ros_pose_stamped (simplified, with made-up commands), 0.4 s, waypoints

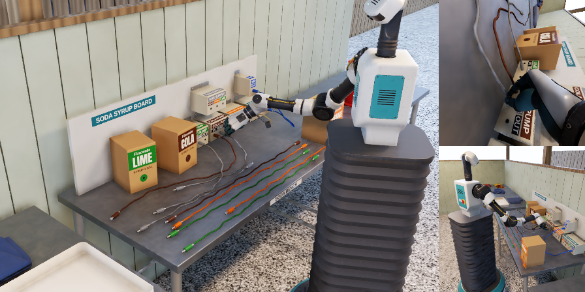R 582 -451 61, 57 -34 -75, 52 86 0, 0, tips 17 38 125, 17 56 126, 6 45 63, -10 42 56, -22 42 51. Base. Camera 307 1679 1053, 13 -89 -44, -99 -15 1
pose: {position: {x: 0.5819, y: -0.4512, z: 0.0615}, orientation: {x: 0.251, y: 0.901, z: -0.094, w: 0.340}}
gripper: {position: 0.0000}
thumb: {thumb_x: 0.0170, thumb_y: 0.0377, thumb_z: 0.1250}
index: {index_x: 0.0168, index_y: 0.0556, index_z: 0.1258}
middle: {middle_x: 0.0063, middle_y: 0.0446, middle_z: 0.0627}
ring: {ring_x: -0.0098, ring_y: 0.0420, ring_z: 0.0560}
little: {little_x: -0.0218, little_y: 0.0419, little_z: 0.0507}
base: {forward: 0.0000, left: 0.0000, turn_left: 0.000}

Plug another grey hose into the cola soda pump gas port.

pose: {position: {x: 0.5938, y: -0.4590, z: 0.0664}, orientation: {x: 0.252, y: 0.899, z: -0.096, w: 0.345}}
gripper: {position: 0.0001}
thumb: {thumb_x: 0.0169, thumb_y: 0.0551, thumb_z: 0.1188}
index: {index_x: 0.0189, index_y: 0.0400, index_z: 0.1197}
middle: {middle_x: 0.0062, middle_y: 0.0448, middle_z: 0.0633}
ring: {ring_x: -0.0099, ring_y: 0.0422, ring_z: 0.0559}
little: {little_x: -0.0215, little_y: 0.0419, little_z: 0.0506}
